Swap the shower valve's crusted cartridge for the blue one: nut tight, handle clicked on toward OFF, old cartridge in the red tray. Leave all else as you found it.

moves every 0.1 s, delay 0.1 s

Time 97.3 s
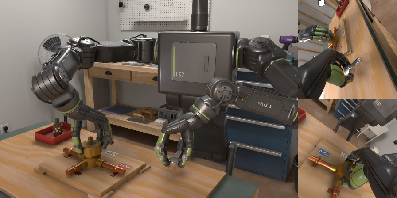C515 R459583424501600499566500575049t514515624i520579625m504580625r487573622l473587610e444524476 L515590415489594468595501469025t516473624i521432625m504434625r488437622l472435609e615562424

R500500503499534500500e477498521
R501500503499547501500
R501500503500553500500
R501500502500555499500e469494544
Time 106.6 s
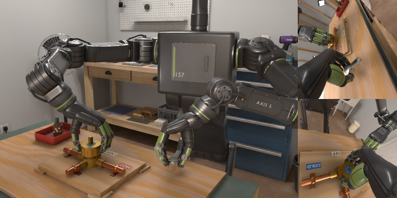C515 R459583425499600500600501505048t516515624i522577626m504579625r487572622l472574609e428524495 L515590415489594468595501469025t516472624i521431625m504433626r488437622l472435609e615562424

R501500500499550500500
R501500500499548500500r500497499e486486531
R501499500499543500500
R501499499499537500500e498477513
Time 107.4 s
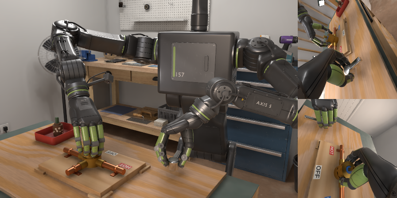C515 R461583424500600500539501408048t516515624i522577625m504579626r487572622l472574609e423507511 L515590415489594468595501469025t516472624i521431625m504433626r488437622l472435609e615562424

R500500501500528500500e499506498
R500500501500530500500e496517498
R499500500500538500500e499524489
R499499500500545500500
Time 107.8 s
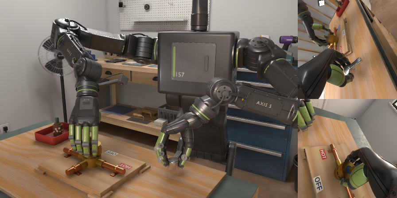C515 R461584424500600501495501400048t516515624i522577625m503579626r487572622l472574609e422513509 L515590415489594468595501469025t515472624i522432625m504433626r488437622l472435609e615562424

R499499500500549500500
R499499500500552501500
R498499500500552501500e524500459
R498500501500551500500e528497460
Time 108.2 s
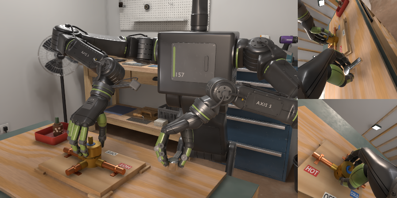C515 R460584423500600500436500423048t516515624i522577626m504579626r487572622l472574609e427514499 L515590415489594468595501469025t515472624i522432625m504433626r488437622l472435609e615562424

R498499501499551500500e529499463
R498499502500551500500
R498500502500551500500e528503471
R499500503500550500500e531494473 Lt503482495
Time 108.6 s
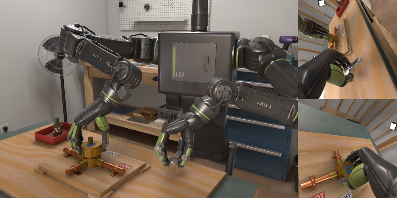C515 R459584422500600500400500491048t516515624i522577626m504579626r487572622l472574609e439515483 L515590415489594468595501469025t515472624i522432625m504433626r488437622l472435609e615562424

R499500503500550500500e531490477
R499500503500549500500e528495480
R500499503500540500500
R500499503500528500500
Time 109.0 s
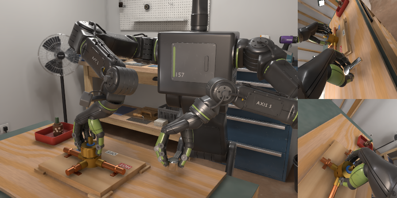C515 R459584423499600500422500563048t517515624i522577625m504579626r487571622l472574609e451512473 L515590415489594468595501469025t516472624i522431625m504433626r488437622l472435609e615562424

R500500502500515500500
R501500502
hold
Rt499531492m501488497
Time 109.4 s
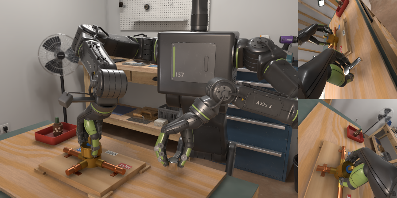C515 R458584423499600500442499581048t517515624i522577626m504579626r487571622l472574609e453514471 L515590415489594468595501469025t516472624i522431625m504433626r488437622l472435609e615562424

Rt499524496i499486498m501491498
Rt499508499i499495499m500497499r500499500
R501499502500497500500t500499500i500501500m500501500r500501500l500501500
Rt500497500i500503500m500503500r500504500l500504500
R501500501500495499500t499496500i500505500m500505500r500506500l500506500e501498500
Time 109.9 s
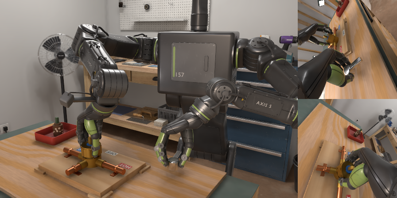C515 R459583423499600500440499580052t518513624i522579626m504580626r487572622l472574609e453514471 L515590415489594468595501469025t516472624i522431625m504433626r488437622l472435609e615562424

R501500501500486499500t498490500i499510500m500510500r500515500l501512500
R500499500499475500500t498493500m500506500
R500498500499462500500t499497500i499504500m500502500e491485510
R501499500500451500500t499501500i500499500l500502500
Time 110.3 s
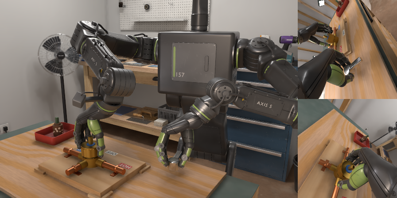C515 R459584423500600500420500560069t516505624i521589626m504589626r487586622l473587609e452512473 L515590415489594468595501469025t516472624i522431625m504433626r488437622l472435609e615562424

R501499501500446501500l500503500
R502498501500446500500e479485523
R502498501500447500500
R502499502500446500500
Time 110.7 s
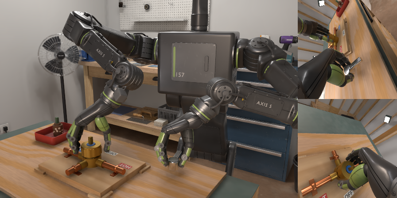C515 R460584423500600500404500473066t515506624i521587626m504588626r487587622l473588609e441503485 L515590415489594468595501469025t516472624i522431625m504433626r488437622l472435609e615562424

R502500503501446500500e471497536
R502499503500446500500e470505539
R501498502500447500500e469513542
R500499502500449500500
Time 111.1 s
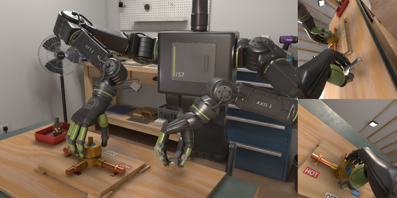C515 R461584423499600501455500411066t515506624i521587626m504588626r487587622l473588610e428505502 L515590415489594468595501469025t516472624i522431625m504433626r488437622l472435609e615562424

R499500502500457500500
R499499502500466499500
R500499501500470499500
R500499501500471500500
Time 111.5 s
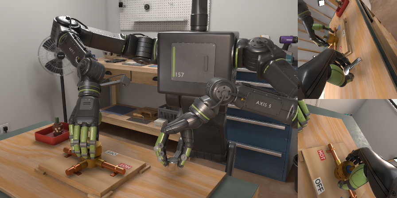C515 R460584424500600501511501401066t515506624i521587626m504588626r487587622l473588610e423507511 L515590415489594468595501469025t516472624i522431625m504433626r488437622l472435609e615562424

R500498501500471501500
R499498502500472501500
R499500502500472500500
R500500502500470500500
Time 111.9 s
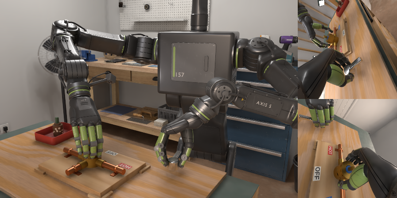C515 R460584424499600501547501412066t515506624i521587626m504588626r487587622l473588610e422510512 L515590415489594468595501469025t516472624i522431625m504433626r488437622l472435609e615562424

R500499502500466500500
R500499502500462500500
R500499501500456500500e510517473
R500499501500450500500
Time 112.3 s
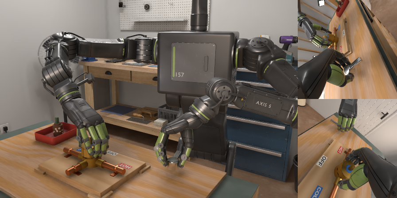C515 R459584425500600500590501457066t515506624i521587626m504588626r487587622l473588610e423522505 L515590415489594468595500469025t516472624i522431625m504433626r488437622l472435609e615562424

R500499501500446500500e524511456
R500500501500445501500
R500499500500445501500e537502452
R499500501501445502500
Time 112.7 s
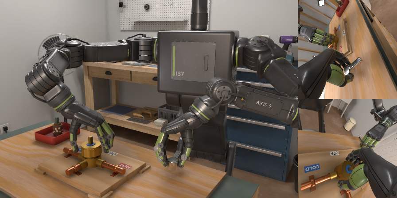C515 R459584425500600499596500527066t515506624i521587626m504588626r487587622l473588610e431526490 L515590415489594468595500469025t516472624i522431625m504433626r488437622l472435609e615561424

R499498501501452502500
R499498501501464501500
R499499501500478501500
R499499501500491502500
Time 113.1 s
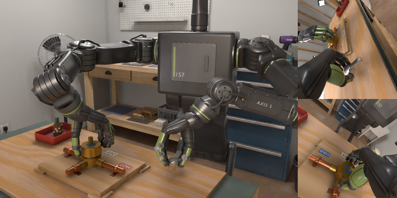C515 R459584424501600500561499579066t515506624i521587626m504588626r487587622l473588610e445527476 L515590415489594468595501469025t516472624i522431625m504433626r488437622l472435609e615562424

hold
hold
Rt500501500m500499500r500499500
Rt500505500i500496500m500495500r500495500l499498500
Rl499498500
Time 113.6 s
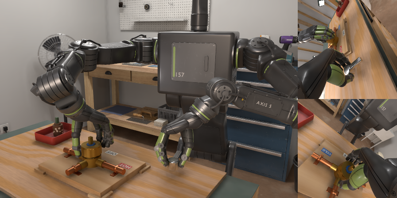C515 R459584424499600500558500582064t515507625i521586626m504586626r487586622l473587610e447526474 L515590415489594468595501469025t516472624i522431625m504433626r488437622l472435609e615562424

Rt500504500i500496500m500495500r500495500l499499499
Rt500504500i500496500m500495500r500495500l499502499
Rt500504500i500495500m500494500r500495500l499503498
Rt500504500m500498500r500495500l499507498
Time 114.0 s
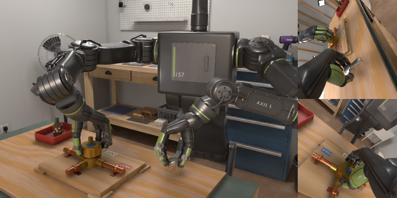C515 R459584424499600500558500582054t515512625i521581626m504581626r487580622l473583611e447526474 L515590415489594468595501469025t516472624i522431625m504433626r488437622l472435609e615562424

Rt500499500i500495500m500500499r500495500l499508498
Rt500507499i500496499m500497499
Rt501519497i499491498m500493498l500504499
Rt502530493i499485497m500490498l500501500
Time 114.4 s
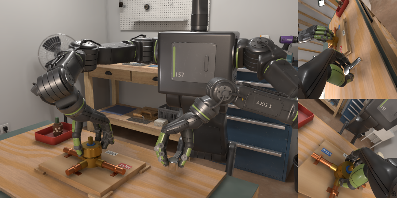C515 R459584424499600500558500582051t515513624i521579625m504580625r487575622l472590609e447526474 L515590415489594468595501469025t516472624i522431625m504433626r488437622l472435609e615562424

R501499502500507499500t502531493i499484497m501489498l500499500e498498502 Le499501500
R501499502499518499500t502531493i500482497m501488498r500498500
R502499503499530500500l500499500
R502499503499542500500l500498501
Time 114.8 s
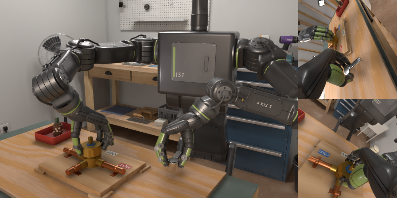C515 R459584424500600500572500569049t516515624i522579625m504580625r487574622l472589609e444526476 L515590415489594468595501469025t516472624i522431625m504433626r488437622l472435609e615562424

R502499502499549499500t502531492e467499535 Le500500500
R502499502500551499500
R502499501500551500500l500501500e472495540
R502499501499551500500m500488497r501495499
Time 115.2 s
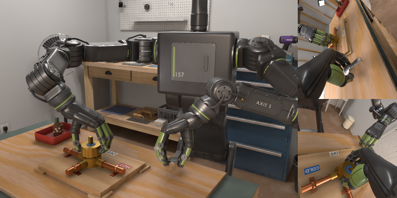C515 R459584425499600500600501493048t515515624i522578625m504580626r487573622l472587610e427525496 L515590415489594468595501469025t516472624i522431625m504433626r488437622l472435609e615562424

R502499500499549500500e481488538
R502499500499548499500
R502499500499543499500
R501499500500536500500e498477514
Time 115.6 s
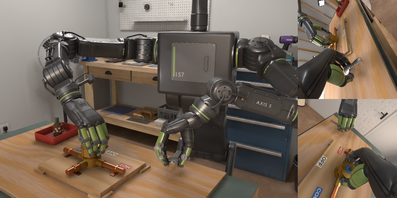C515 R460584425500600500571500429048t515515624i522578625m504580626r488572622l472588610e421519510 L515590415489594468595501469025t516472624i522431625m504433626r488437622l472435609e615562424

R501499500500531500500e504470504
R501499500500529501500
R501499500500528501500e506480497
R501499500500527500500e501496499
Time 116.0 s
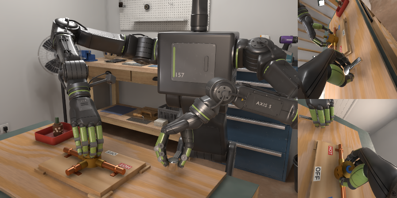C515 R460584424500600500533501406048t515516624i522578625m504580625r488572622l472588610e423507511 L515590415489594468595501469025t516472624i522431625m504433626r488437622l472435609e615562424

R501499500500527500500e498508499 Lt503482494i498513496
R500499500500529500500e497517496
R500499500499537500500e498524491
R500499499499546501500
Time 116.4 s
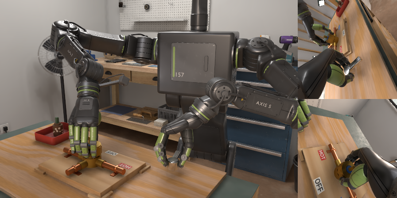C515 R461584424501600500487500401048t515516624i522579625m504580625r488572622l472588610e422513510 L515590415489594468595501469024t516472624i520431625m504433626r488437622l472435609e615562424

R499498499500550501500
R499498499500551500500
R499499499500551500500e524500459
R499499500500551501500e528498459
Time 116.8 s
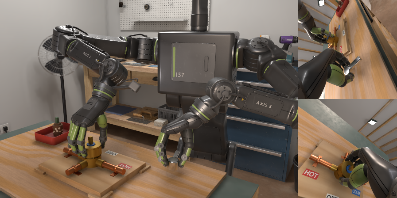C515 R460584423501600500422501438048t516516624i522579625m504580625r488572622l472588610e430515495 L515590415489594468595501469024t517472624i520431625m504433626r488437622l472435609e615562424

R498499500500551501500e529500462
R498499500500551500500
R498499501500550500500e528502471
R498499502500550500500e532490473 Lt501483494
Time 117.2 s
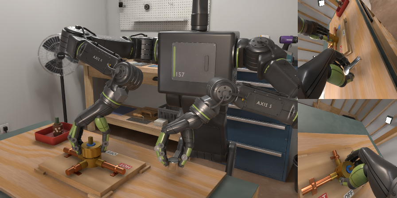C515 R459584423500600500401500510048t516515624i522578625m504580625r488572622l472588610e441515480 L515590415489594468595501469024t517472624i520431625m504433626r488437622l472435609e615562424

R498499502500551500500e532487477
R498499503500549500500e526497481
R499499503500540500500
R499499502500528500500
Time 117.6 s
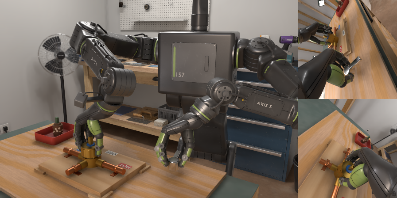C515 R459584423500600500432500573048t516515624i522579625m504580625r488572622l472588610e452513472 L515590415489594468595501469025t516472624i520431625m504433626r488437622l472435609e615562424

R500499502500514500500
R500499502500504500500e504499498
Re503497499
R500499502500500500500
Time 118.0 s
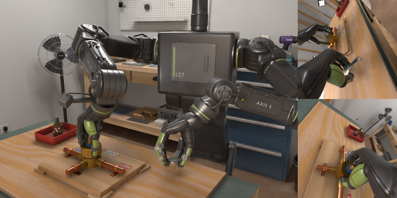C515 R459584423500600500442500581048t516515624i522578625m504579625r488572622l472588610e453514471 L515590415489594468595501469025t516472624i520431625m504433626r488437622l472435609e615562424

Rt501524495i498486498m501491498r500498499
R500499502500499500500t500508499i499495499m500497499r500499500 Lt500483495
R500499502500498500500t500499500i500501500m500501500r500501500
R500499501500498500500t500497500i501503500m500503500r500504500l500503499
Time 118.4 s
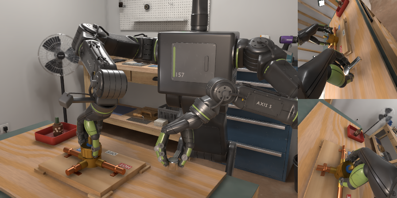C515 R459584423500600500441500580051t517513624i521579625m504580625r488572621l472588610e453514471 L515590415489594468595501469025t515472624i520431625m504433626r488437622l472435609e615562424

R500499501500496500500t500496500i501505500m500505500r500506500l500505498
R501499501500487500500t499491500i500510500m500510500r500515500l500508497
R501498501500476500500t499493500i499506500m500505500l500505498
R501498500500462500500t499496500l500502499
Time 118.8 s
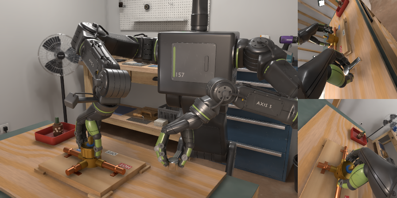C515 R459584423500600500425500567067t516506624i522588625m504588625r488585622l473593608e452512473 L515590415489594468595501469025t515472624i520431625m504433626r488437622l472435609e615562424

R501499500499451500500t499500500l500497501e486484514
R502499501499446501500
R502498502500446501500l499500500
R502499502501446500500e476490527
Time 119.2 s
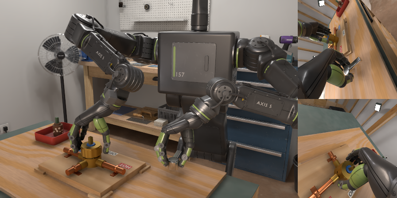C515 R459584423500600499400500504067t515506624i521588625m504588625r488588621l473588609e446506479 L515590415489594468595501469025t515472624i520431625m504433626r488437622l472435609e615562424

R501499501500447500500
R502499502500446500500e472496536
R502499503500446500500e469506540
R501499503500447500500
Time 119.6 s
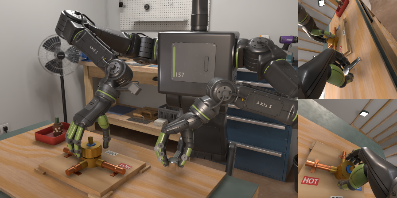C515 R460584423500600500438500422067t515506624i521588625m504588625r488588621l473587610e431504497 L515590415489594468595501469025t515472624i520431625m504433626r488437622l472435609e615562424

R500499503500450500500
R500499502500457500500
R500499501500465500500
R499499501500469500500
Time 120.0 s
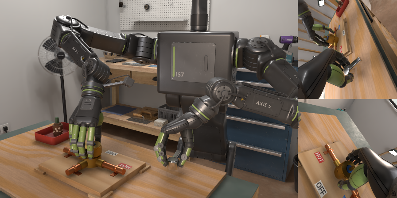C515 R461584424499600501500501400067t515506624i521588625m504588625r488588621l473587610e424507509 L515590415489594468595500469025t515472624i520431625m504433626r488437622l472435609e615562424

R499499501500471500500
R500498501499472500500
R500499502500472500500 Lt503483495
R499500502500472500500
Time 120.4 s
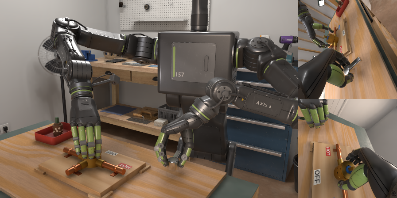C515 R460584424500600500537500407067t515506624i521588625m504588625r488588621l473587610e423508512 L515590415489594468595501469025t515472624i520431625m504433626r488437622l472435609e615562424

R500499502500470500500
R500499502500466501500
R500499502500462500500
R500499502500456500500
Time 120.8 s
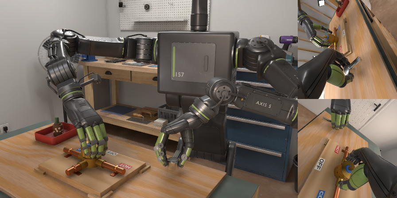C515 R460584425499600500576501435067t515506624i521588625m504588625r488588621l473587610e421518510 L515590415489594468595500469025t516472624i520431625m504433626r488437622l472435609e615562424

R500499501500450501500e517513463
R500499501500446501500
R500499500500445500500e531507452
R499500501500445501500
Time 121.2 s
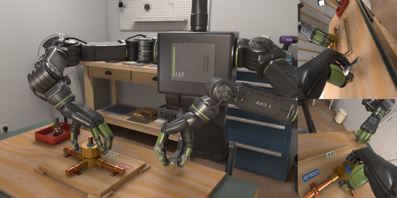C515 R459584425500600500600500506067t515506624i521588625m504588625r488588621l473587610e428525496 L515590415489594468595500469025t516472624i520431625m504433626r488437622l472435609e615562424

R499499500500445502500e540501454
R500499500501453502500
R500498500501463501500
R499499502500477501500
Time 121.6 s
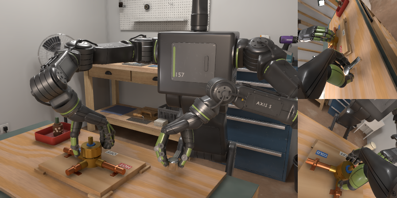C515 R459584424501600500569500572067t515506624i521588625m504588625r488588621l473587610e442526478 L515590415489594468595501469025t516472624i520431625m504433626r488437622l472435609e615562424

R499499502
Lt501483496
R499499501500500501500
R500499501
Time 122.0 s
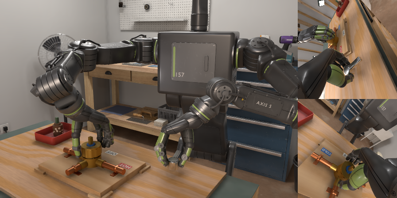C515 R458584424500600500558500581067t515506624i521588625m504588625r488588621l473587610e446526475 L515590415489594468595501469025t515472624i520431625m504433626r488437622l472435609e615562424

hold
hold
Rt500505500i500495500m500495500r500495500l500499499
Rl500499499
Rt500505500i500495500m500495500r500495500l499500499
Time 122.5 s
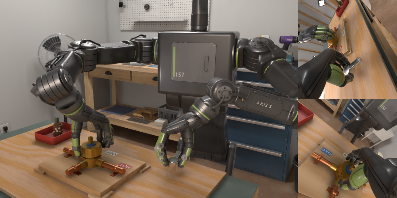C515 R459584424500600500558500581062t515508624i521585625m504585625r488585621l473585610e446526475 L515590415489594468595501469025t515472624i520431625m504433626r488437622l472435609e615562424

Rt500505500i500495500m500495500r500495500l499502499
Ri500495500m500495500r500495500l499503498
Rt500504500i500495500m500495500r500495500l499503498
Rt499500500i499500500m500499500r500495500l499508498
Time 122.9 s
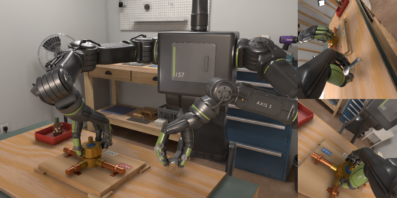C515 R459584424500600500558500581053t515512624i521580625m504581626r488580621l473582611e446526475 L515590415489594468595501469025t515472624i520431625m504433626r488437622l472435609e615562424

Rt501521497i500490499m500495499l499507498
Rt503540489i499480496m500489497l499505499
Rt505550480i499473493m500485495l500499500
R501499502500502500500t505548481i499473493
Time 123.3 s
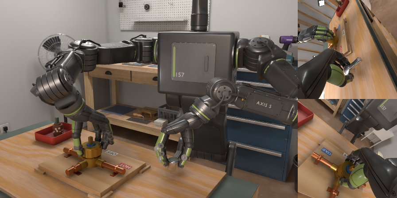C515 R458584424500600500558500581048t515516624i521579625m504580625r488575622l472589609e446526475 L515590415489594468595501469025t515472624i520431625m504433626r488437622l472435609e615562424

R502498502500511500500t505549480i500470492m501481495r500497500
R503498503500523500500r500496500l500499500e488499510 Le499501500
R503499503500537500500r500497500l500499500
R503499503499547500500i498470492r500493499l500499500e469499531 Le500500500
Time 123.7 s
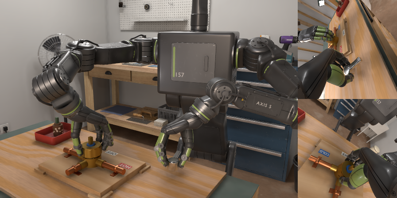C515 R458584424499600500572500570047t516517624i522578625m504580625r488574622l473587610e443526477 L515590415489594468595501469025t515472624i520431625m504433626r488437622l472435609e615562424

R503499503499551499500
R503499502499551499500e469496541
R503499501500551499500
R503499501499551499500
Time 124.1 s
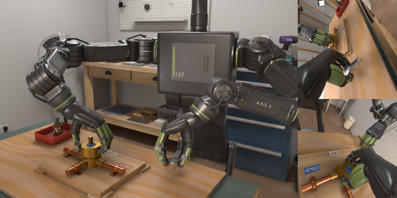C515 R459584425499600500600501494047t516516624i522578625m504580625r487572622l473585610e426524498 L515590415489594468595500469025t515472624i520431625m504433626r488437622l472435609e615562424

R502499500499549500500e483487537
R502499500499547499500
R502498500499540499500
R502498500499533500500e501474508
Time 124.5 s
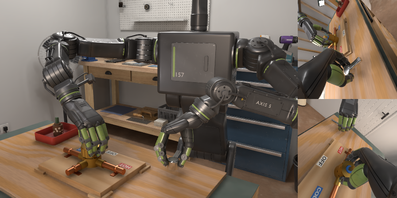C515 R460584425499600500576501435047t516516624i522578625m504580625r487572622l473585610e422520509 L515589415489594468595501469025t515472624i520431625m504433626r488437622l472435609e615562424

R502499499500530500500
R502499500500529499500
R502499500499528499500t503549479r501497499l500499500e504486499
R501499500500526500500e500501499
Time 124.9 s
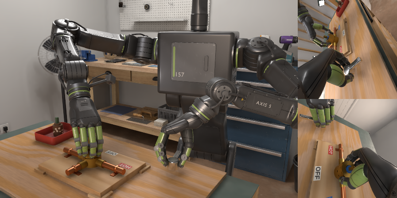C515 R460584424500600501538501407047t516517624i522578625m504580625r487572622l473585610e423508511 L515590415489594468595501469025t515472624i520431625m504433626r488437622l472435609e615562424

R501498500500527500500e497512499
R501499499500533500500r501493498l500499500e497522494
R500499499499542500500e502522484
R500498499499548500500
